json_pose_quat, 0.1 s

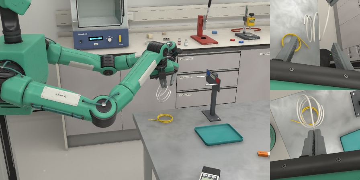R 716 36 1092, 18 37 -91, 98 2 21, 3. L 730 165 1069, -24 -81 -53, -90 -3 44, 72. Camera 585 -1382 1651, 0 93 -38, 100 0 -2
{"right": {"position": [0.716, 0.036, 1.092], "rotation": [0.061, -0.670, -0.712, -0.201], "gripper": 0.003}, "left": {"position": [0.730, 0.165, 1.069], "rotation": [0.451, 0.695, -0.532, 0.173], "gripper": 0.072}}

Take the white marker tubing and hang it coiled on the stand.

{"right": {"position": [0.715, 0.037, 1.094], "rotation": [0.061, -0.668, -0.715, -0.200], "gripper": 0.000}}
